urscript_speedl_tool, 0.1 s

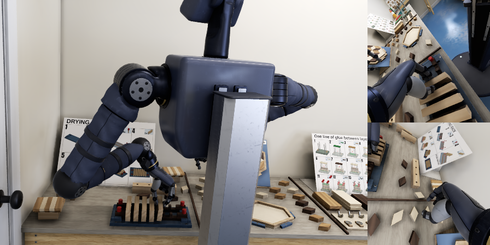R 133 499 1361, 0 100 0, -91 0 40, 15, tips 15 26 124, 15 68 126, 6 43 74, -10 40 66, -21 39 59. L -34 567 1138, -8 100 -2, -99 -9 -13, 12, tips 15 -31 124, 24 -58 126, 6 -59 126, -10 -42 56, -22 -42 51. Base. Camera 1491, 2 22 98, 100 -9 0

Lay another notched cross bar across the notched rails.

speedl(in_tool([0.000, 0.000, 0.000, 0.00, 0.00, 0.00]), a=5) # right
rq_move(215) # right
set_thumb([0.000, 0.000, 0.000]) # right
set_index([0.000, 0.000, 0.000]) # right
set_middle([0.000, 0.000, 0.000]) # right
set_ring([0.000, 0.000, 0.000]) # right
set_little([0.000, 0.000, 0.000]) # right
speedl(in_tool([0.000, 0.002, -0.018, 0.00, 0.00, 0.00]), a=5) # left
rq_move(220) # left
set_thumb([-0.005, 0.036, 0.005]) # left
set_index([0.003, -0.022, 0.006]) # left
set_middle([0.002, -0.022, 0.007]) # left
set_ring([0.000, 0.000, 0.000]) # left
set_little([0.000, 0.000, 0.000]) # left
set_base([0.000, 0.000, 0.00])
